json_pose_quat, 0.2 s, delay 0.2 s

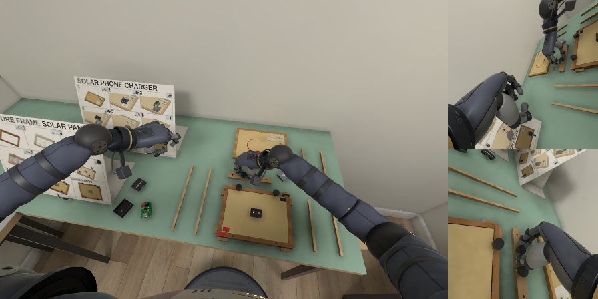R 516 -30 30, 1 0 -100, 55 83 0, 17, tips 15 30 124, 24 61 126, 6 62 125, -9 41 58, -21 40 52. L 494 231 190, 33 -9 -94, -57 78 -27, 10, tips 18 -29 106, 18 -65 107, 7 -43 74, -10 -40 66, -21 -39 59. Base. Camera 125 8 678, 62 6 -79, 10 -99 0
{"right": {"position": [0.516, -0.030, 0.030], "rotation": [0.002, 0.287, 0.958, 0.001], "gripper": 0.017, "thumb": [0.015, 0.030, 0.124], "index": [0.024, 0.061, 0.126], "middle": [0.006, 0.062, 0.125], "ring": [-0.009, 0.041, 0.058], "little": [-0.021, 0.040, 0.052]}, "left": {"position": [0.494, 0.231, 0.190], "rotation": [0.143, -0.321, 0.931, -0.096], "gripper": 0.010, "thumb": [0.018, -0.029, 0.106], "index": [0.018, -0.065, 0.107], "middle": [0.007, -0.043, 0.074], "ring": [-0.010, -0.040, 0.066], "little": [-0.021, -0.039, 0.059]}, "base": [0.000, 0.000, 0.000]}

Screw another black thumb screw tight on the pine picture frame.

{"right": {"position": [0.503, -0.028, 0.061], "rotation": [0.003, 0.283, 0.959, 0.001], "gripper": 0.002, "thumb": [0.016, 0.041, 0.122], "index": [0.023, 0.057, 0.124], "middle": [0.006, 0.056, 0.123], "ring": [-0.011, 0.042, 0.057], "little": [-0.021, 0.041, 0.051]}, "left": {"thumb": [0.018, -0.028, 0.106], "middle": [0.007, -0.044, 0.073], "ring": [-0.010, -0.040, 0.065]}}
